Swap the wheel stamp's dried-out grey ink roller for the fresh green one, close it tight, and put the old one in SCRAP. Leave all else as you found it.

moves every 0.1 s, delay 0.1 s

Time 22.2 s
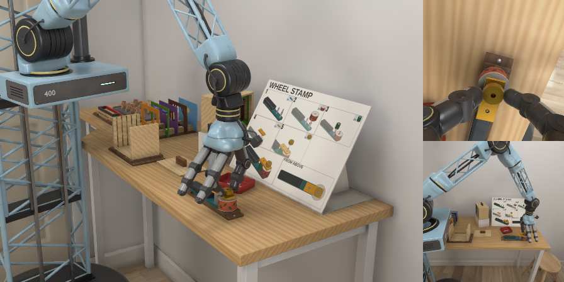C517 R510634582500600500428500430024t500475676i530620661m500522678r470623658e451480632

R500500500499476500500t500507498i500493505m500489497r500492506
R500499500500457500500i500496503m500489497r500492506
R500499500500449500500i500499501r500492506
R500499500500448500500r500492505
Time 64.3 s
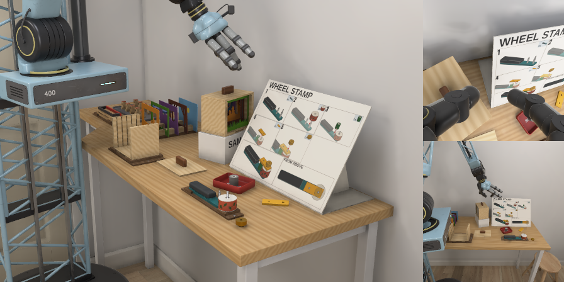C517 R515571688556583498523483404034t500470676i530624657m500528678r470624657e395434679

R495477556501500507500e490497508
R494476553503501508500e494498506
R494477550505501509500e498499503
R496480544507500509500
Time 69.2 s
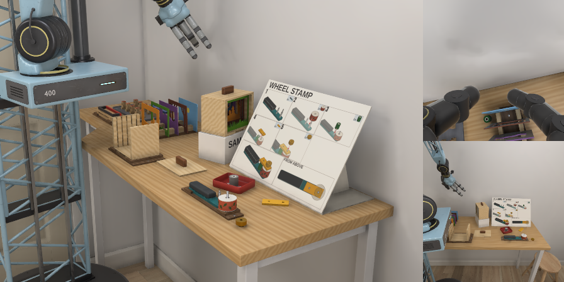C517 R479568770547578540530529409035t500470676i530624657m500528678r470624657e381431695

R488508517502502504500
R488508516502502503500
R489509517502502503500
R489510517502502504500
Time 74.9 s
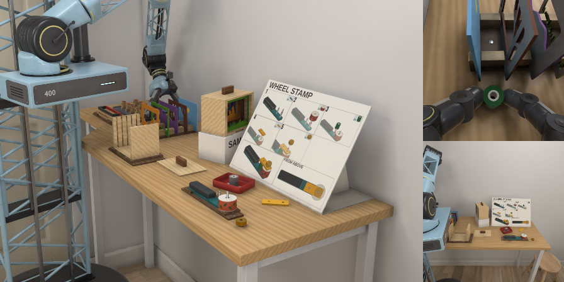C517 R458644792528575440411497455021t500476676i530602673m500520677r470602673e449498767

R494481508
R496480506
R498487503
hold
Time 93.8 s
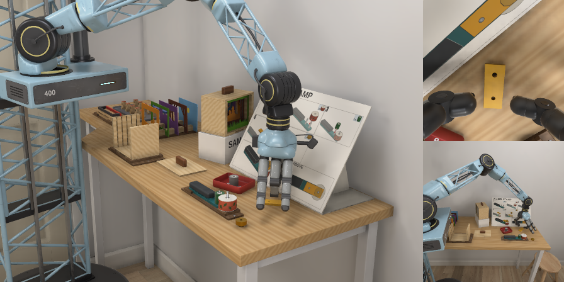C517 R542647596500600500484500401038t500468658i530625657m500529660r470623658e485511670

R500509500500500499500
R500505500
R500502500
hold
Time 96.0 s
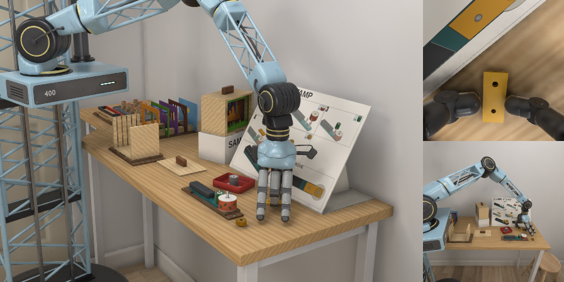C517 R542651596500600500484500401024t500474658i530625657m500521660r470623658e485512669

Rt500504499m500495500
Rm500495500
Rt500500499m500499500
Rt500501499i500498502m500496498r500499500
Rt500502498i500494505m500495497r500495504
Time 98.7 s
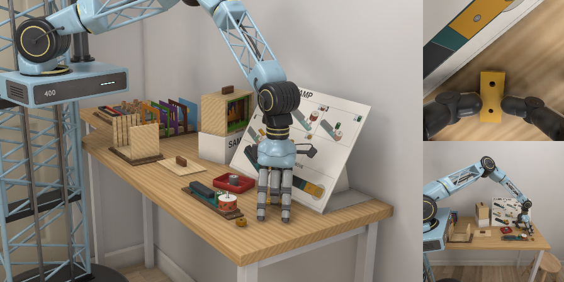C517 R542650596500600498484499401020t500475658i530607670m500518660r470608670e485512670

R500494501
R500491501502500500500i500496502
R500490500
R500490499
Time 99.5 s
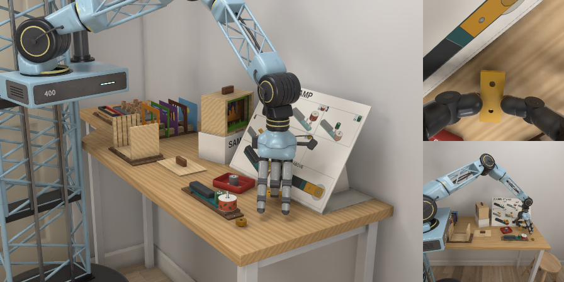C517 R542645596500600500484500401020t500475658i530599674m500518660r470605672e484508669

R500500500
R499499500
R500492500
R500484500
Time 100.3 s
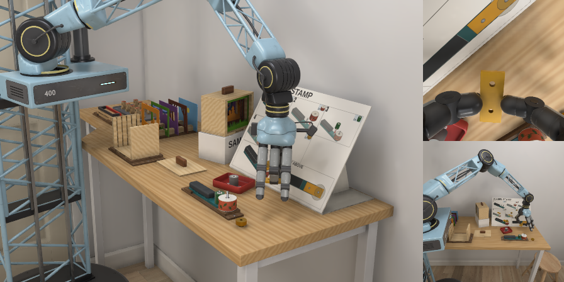C517 R539633597501600499479500402020t500475658i530599674m500518660r470605672e480499673

R455478510500522500500
R447489512500527501500
R443497512500530502500
R441500513501530502500
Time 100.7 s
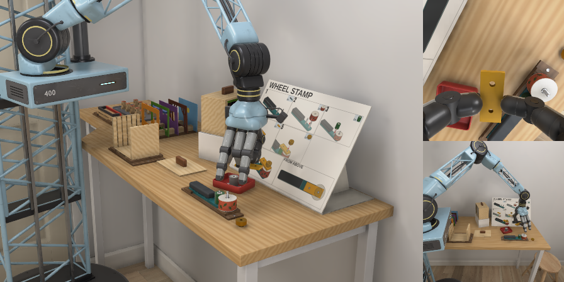C517 R517627602501600499443500418020t500475658i530599674m500518660r470605672e474486682

R442503513501529501500e490484515
R445509513500527500500e492489513
R460521510499518500500
R477532506500509500500
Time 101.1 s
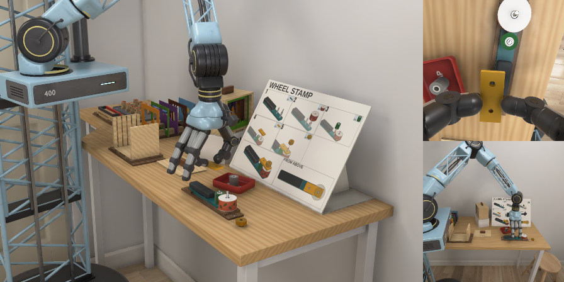C517 R495631607502600499417501444020t500475658i530599674m500518660r470605672e470481686

R490533502
R497525500500501500500
R499515500
R500510500
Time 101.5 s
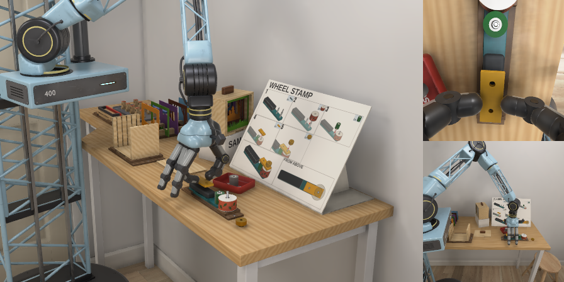C517 R492642608501600499415501447020t500475658i530599674m500518660r470605672e473486681

hold
hold
hold
hold
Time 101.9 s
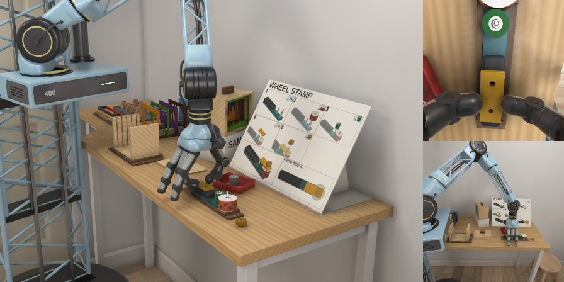C517 R493643608501600499415501447020t500475658i530599674m500518660r470605672e474486681

Rt500503499m500496498
Rt500501499m500498499
Rt500499500m500501500
hold
Rt500498500m500502500
Rt500497500i500509495m500505500r500507495
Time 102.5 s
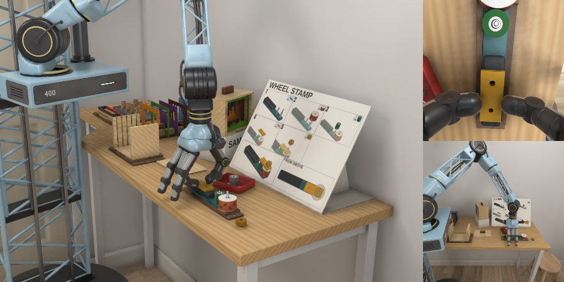C517 R493643608501600499415501447021t500475658i530599674m500519660r470605672e474486681

Rt500494500i500515491m500508500r500512491
Rt500492500i500516490m500510500r500513491
Rt500494500i500513491r500512491
Rt500497500i500510492r500508493
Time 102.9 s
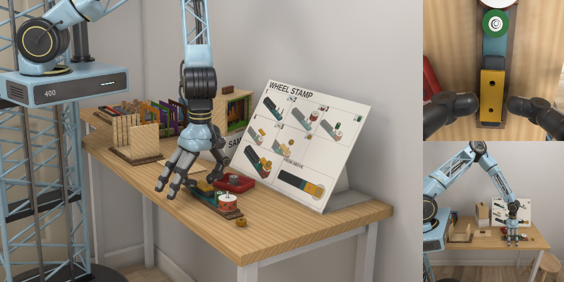C517 R493643608501600499415501447036t500469658i530614665m500528660r470618663e474486681

Ri500508494
Rr500504496
Ri500503498r500505496
hold
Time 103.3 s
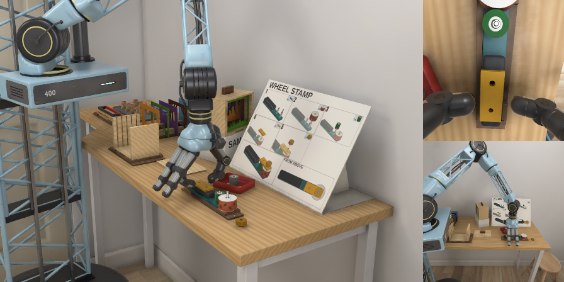C517 R493643608501600499415501447040t500467658i530624657m500530660r470620661e474486681

Rr500505496
Rr500502498
hold
hold
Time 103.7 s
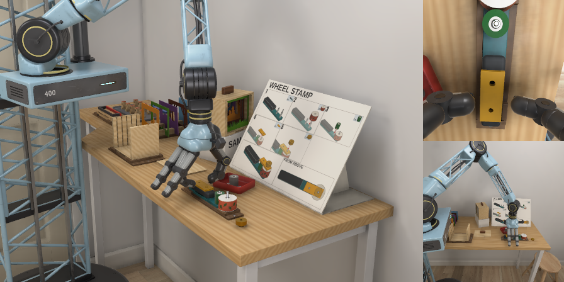C517 R493643608501600499415501447040t500467658i530624658m500530660r470624658e474486681

R500495500r500502498
R499489500
R499481500e495491510
R500474500
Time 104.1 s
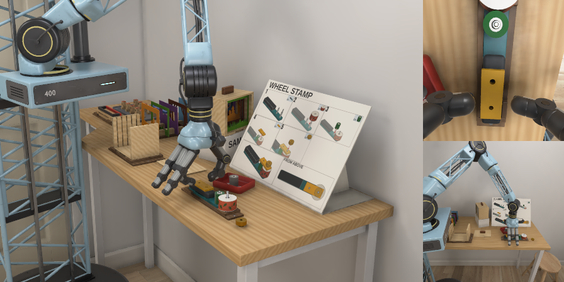C517 R493640608502600499415501447040t500467658i530624658m500530660r470623659e472484683

R500467500
R499465500
R499477500
hold
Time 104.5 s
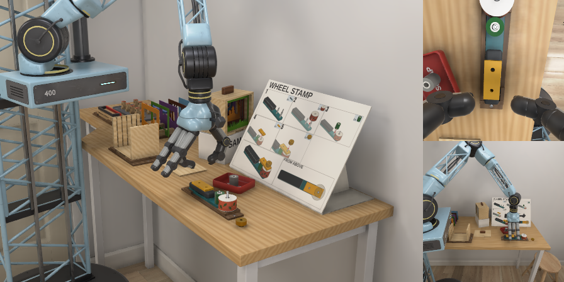C517 R492626608502600499415501447040t500467658i530624658m500530660r470623659e467476687

R501501500500500501500
hold
hold
hold
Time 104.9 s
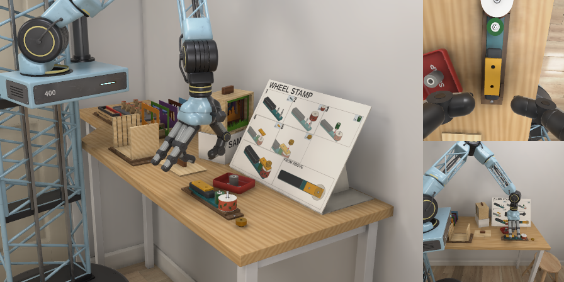C517 R493626608501600499415500447040t500467658i530624658m500530660r470623659e467477688

Rt500494507m500507506
Rt500478517m500526517
Rt500457519m500546518
Rt500450511m500550510
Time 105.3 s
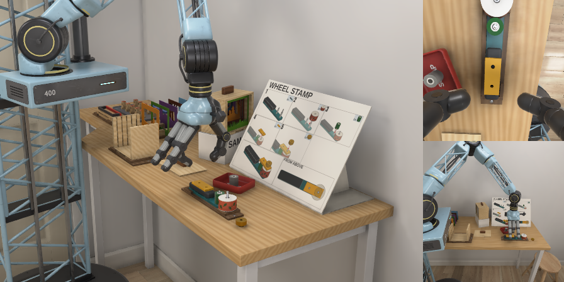C517 R493626608501600499415500447086t500447674i530624658m500556677r470623659e467477688

Rt500462502
Rt500478497m500516498
hold
Rt500497499
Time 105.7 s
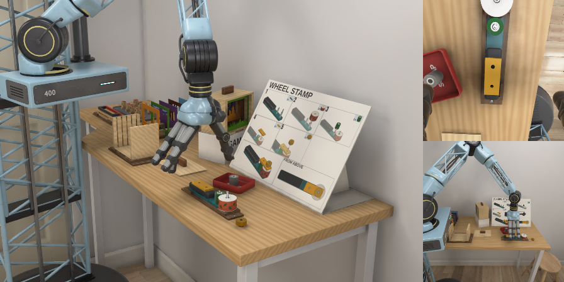C517 R493626608501600499415500447152t500408676i530624658m500590678r470623659e467477688

Rt500501500m500498500r500502498
Rt500505500m500495500
Rt500508500m500492500
Rt500510500m500490500
Rt500510500m500490500
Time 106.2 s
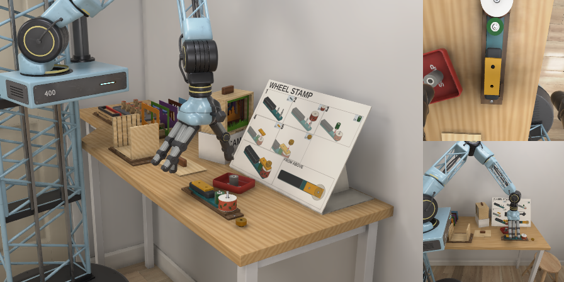C517 R493626608501600499415500447146t500414676i530624658m500583678r470622659e467477688

Rt500509500m500490500
Rt500507499m500490499
Rt500506499m500489499
Rt500506500m500489500
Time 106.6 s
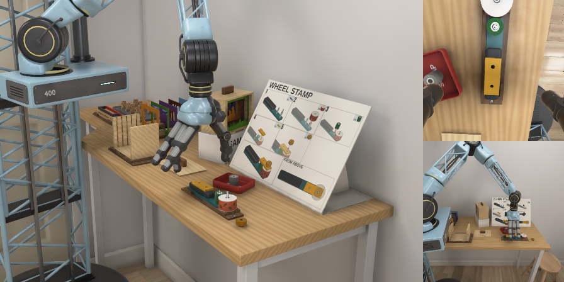C517 R493626608501600499415500447122t500425676i530624658m500570678r470622660e467477688

Rt500507500m500489500
Rt500508500m500489500
Rt500509500m500489500
Rt500509500m500489500
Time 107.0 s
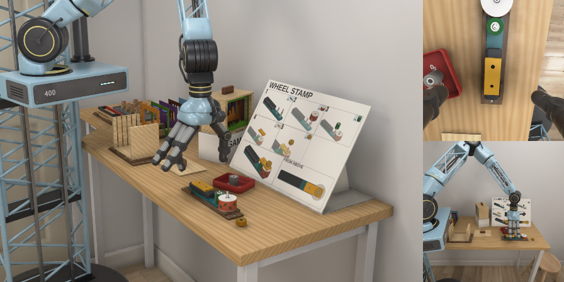C517 R493626608501600499415500447101t500432676i530624658m500556678r470622660e467477688

Rt500509500m500489501
Rt500509500m500488500
Rt500509500m500488500
Rt500509500m500488500
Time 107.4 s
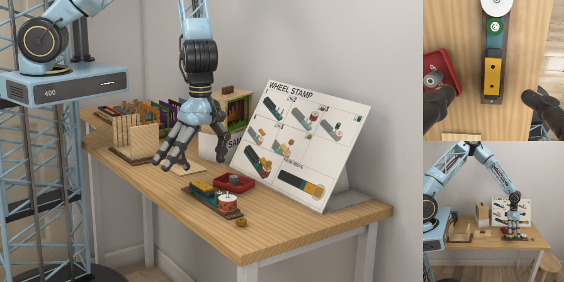C517 R493626608501600499415500447078t500442676i530624658m500543678r470622660e467477688

Rt500509500m500488500
Rt500510500m500495500
Rt500511500m500495500
Rt500512500
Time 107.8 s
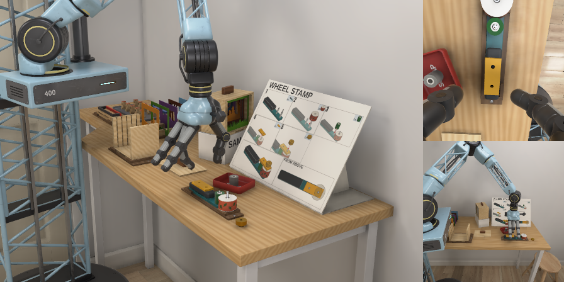C517 R493626608501600499415500447056t500452676i530624658m500532678r470622660e467477688

Rt500512500
Rt500512500
Rt500502499i500499500m500495499r500502498
Rt500502500i500501499m500500499r500503497
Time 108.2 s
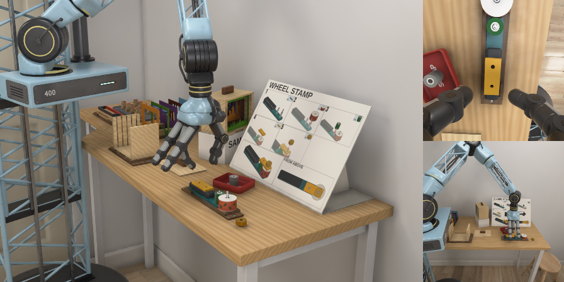C517 R493626608501600499415500447041t500465676i530624658m500529678r470622660e467477688

Rt500503500m500501500
Rt500504500r500505496
hold
Ri500503497r500503497
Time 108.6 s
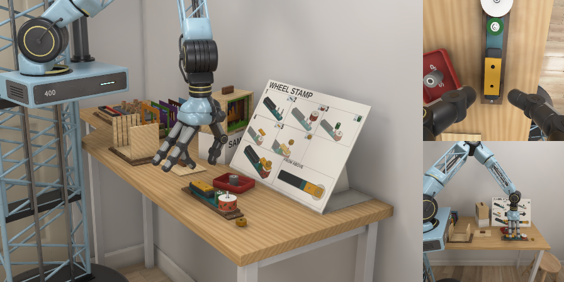C517 R493626608501600499415500447038t500467676i530623659m500529678r470623658e467477688

hold
hold
R499491500499500499500
R499485501497501498500
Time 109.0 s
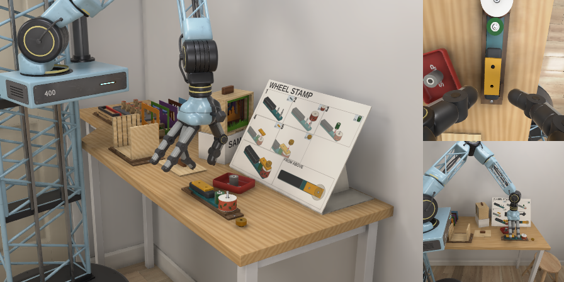C517 R493625608502600498415500447037t500468676i530622659m500529678r470625656e466476688

R499494503491502495500
R499509505485502494500
R499516506480502495500e498500528
R499517507478501495500e502505531
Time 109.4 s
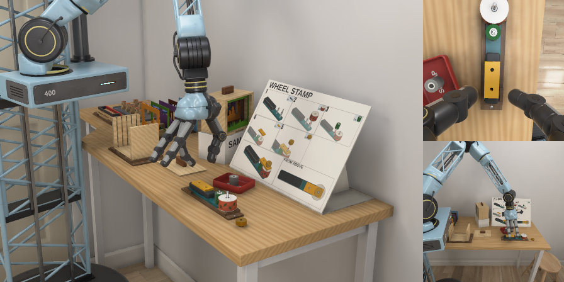C517 R492626609509597479414497449037t500468676i530622659m500529678r470625656e463472696

R499515506482500496500e501503517
R497510503487500498500e496496497
R494509501490501500500e492489477
R496507503491500500500e488484462
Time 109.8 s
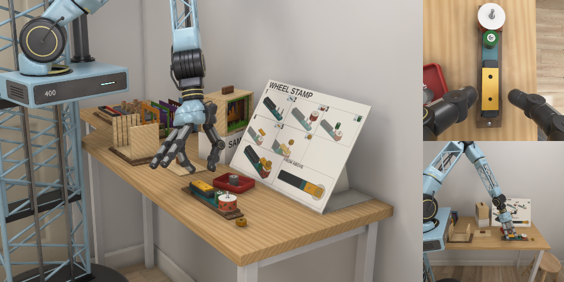C517 R491631610511590459414488451037t500468676i530622659m500529678r470625656e462471696

R499506502493499498500e487486455
R502505502493498495500e486488452
R502504502494498495500e490494462
R500504502495499496500e496499474
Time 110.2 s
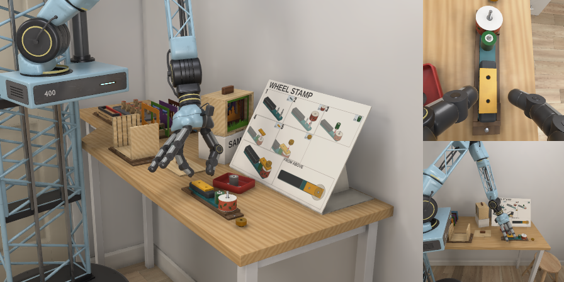C517 R491633611516585450414487451037t500468676i530622659m500529678r470625656e457467679

R499505502495499493500e498501472
R498507501496498488500e498504466
R498506501498498489500e498505471
R499503501500499494500e499503485
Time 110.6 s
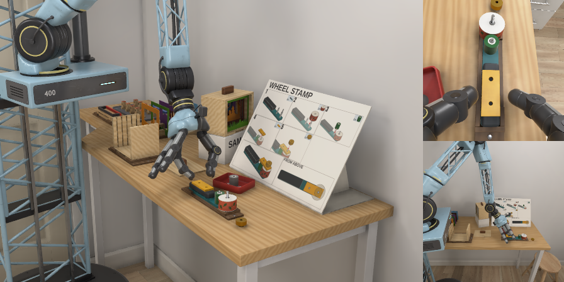C517 R491636611528579445414495449037t500468676i530622659m500529678r470625656e457468668

hold
hold
hold
hold
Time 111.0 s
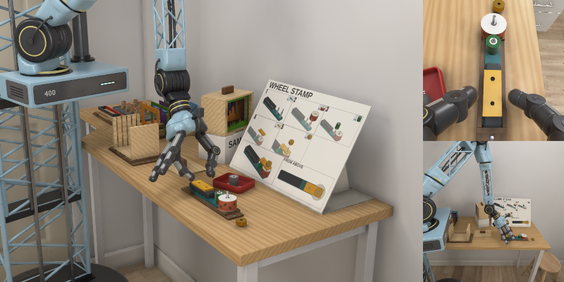C517 R491636611529578445414497449037t500468676i530622659m500529678r470625656e457468667

R500510501500499500500
R500518500t500502500i500502498m500498500
R500518499t500505500m500495500
R500513500t500505500
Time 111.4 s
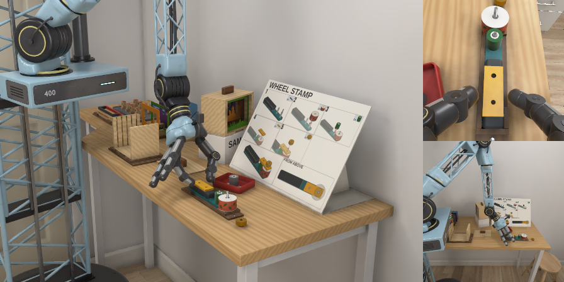C517 R491642611530579446414497449034t500470676i530622660m500527678r470625656e460473663

R500506500t500505500i500503497m500495500
Rt500505500m500495500
Rt500501499m500498499r500499501
Rt500503499i500502498m500494498r500496503
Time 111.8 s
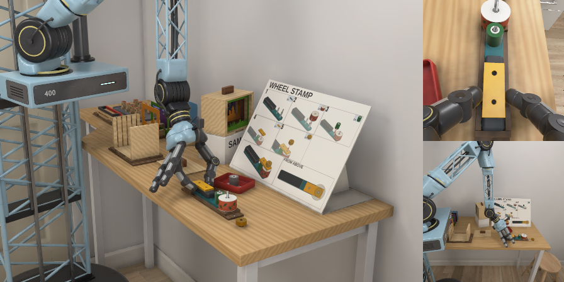C517 R491643611530578446414497449026t500475676i530621660m500524678r470625657e461475663

Rt500506498i500498502m500490497r500493506
Ri500494505m500489497r500493506
R500499500t500507498i500492506m500489497r500492506
R500493500t500507498i500492506m500489496r500492506
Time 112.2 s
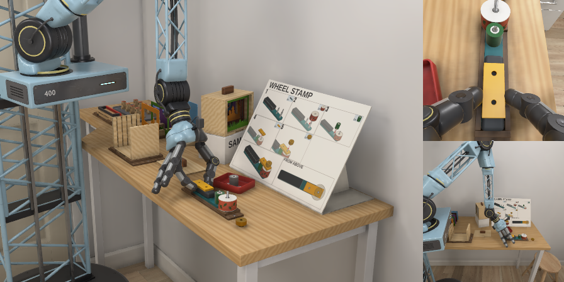C517 R491643611530578446414497449023t500476675i530615665m500522678r470617663e461475663

R502487498i500494504r500492506
R507483489i500494504r500492505
R513484479i500495503r500492505
R517489471i500495503r500492505
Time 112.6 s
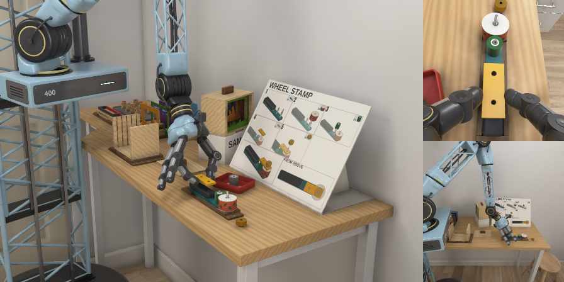C517 R494637607530578446414497449023t500476676i530608670m500522677r470607670e457470663

R520494468i500496502r500492505
R517497472i500496502r500492504e502505493
R512498480i500496502r500495502e503504496
R506499491i500495502r500497501e501502498
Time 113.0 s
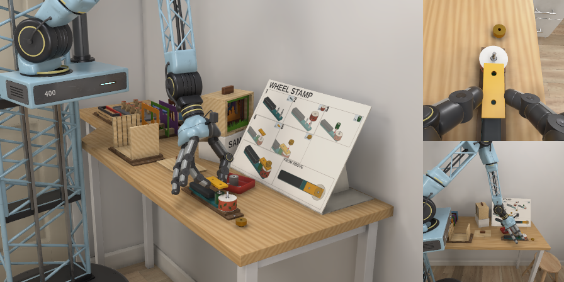C517 R502635595530579446414497448023t500476676i530602673m500522677r470598675e458471660

Rr500497501e500501499
R500500500i500496502
Ri500496502
hold
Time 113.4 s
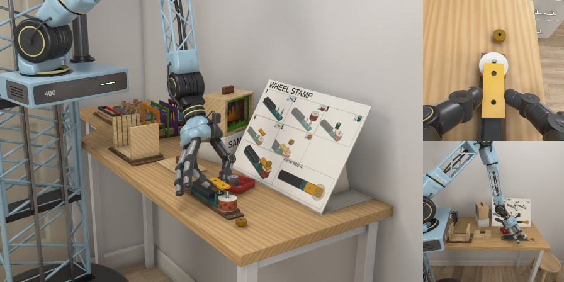C517 R502635594530578446414497449023t500476676i530597675m500522677r470595676e458472660

hold
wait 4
R500500498
R502500496498500499500
R503500495
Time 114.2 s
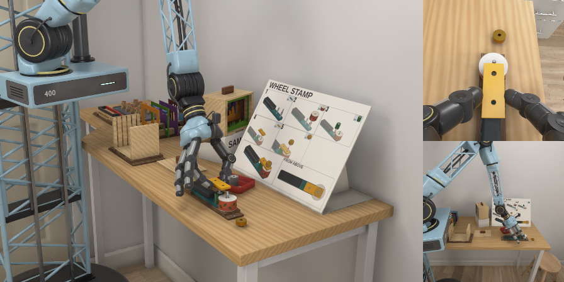C517 R502635594530578445414497449023t500476676i530595676m500522677r470595676e458472660

R503500496498500499500
R502500495498500498500
R502501495498500498500
R503501495497500499500
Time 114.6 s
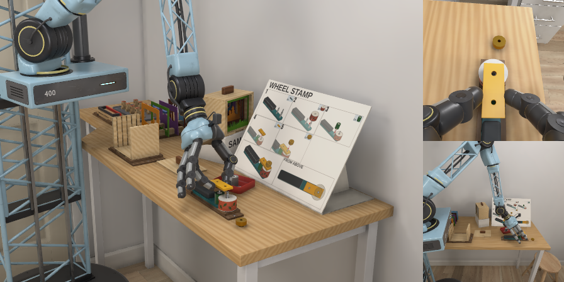C517 R504635591532575443414497449023t500476676i530595676m500522677r470595676e459473658

R503501496498500499500
R502502496
R501503496
R500504498499500500500
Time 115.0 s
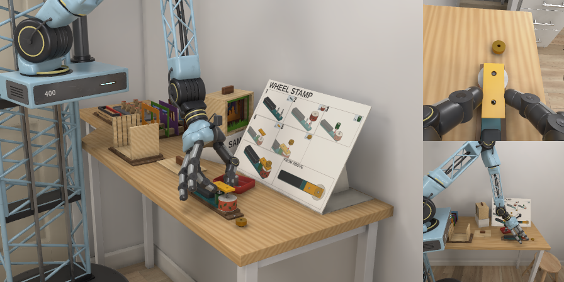C517 R505636590532574441414497449023t500476676i530595676m500522677r470595676e460475657

R500505500
R500506500
R499506500
R499506500
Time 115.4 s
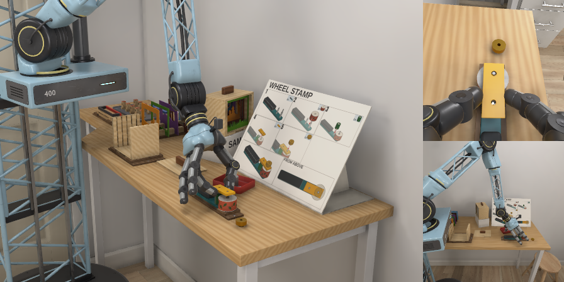C517 R505639590532574441414496449023t500476676i530595676m500522677r470595676e462477657

R500505500
R500505500t500505499m500492498
Rt500502500m500498500
R500500500t500499500m500501500
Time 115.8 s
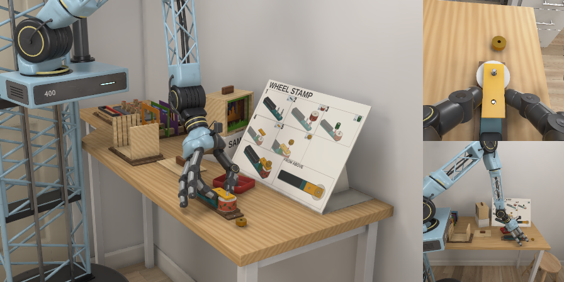C517 R505640590532574440414496449024t500475676i530595676m500522678r470595676e462479656

hold
Rt500499500m500501500
Rt500499500m500501500
Rt500496500m500503500
Rt500495500m500504500
Ri500505497r500505497
Ri500517491r500516492
